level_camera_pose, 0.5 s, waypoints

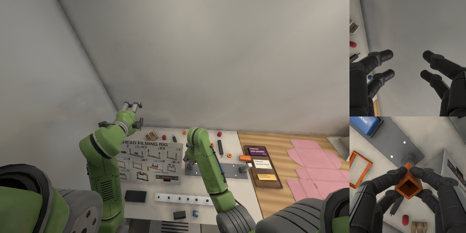R 100 710 264, 1 100 0, -74 0 -68, 2, tips 19 -7 146, 18 11 146, -18 13 145, -18 -10 145. L -168 413 359, 6 50 87, 1 -87 50, 46, tips 19 31 146, 18 -31 146, -18 -30 146, -18 31 147. Base. Camera 1666, 0 77 64, 100 0 0
R525678316501600500426500432002t500500500i500500500m500500500r500500500 L458603340506550587501413550046t500500500i500500500m500500500r500500500 B500500500

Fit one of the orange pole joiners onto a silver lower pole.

R525679316501600500426501432006t500497500i500503500m500503500r500498500 L458603340506550586500413550045t500499500i500499500
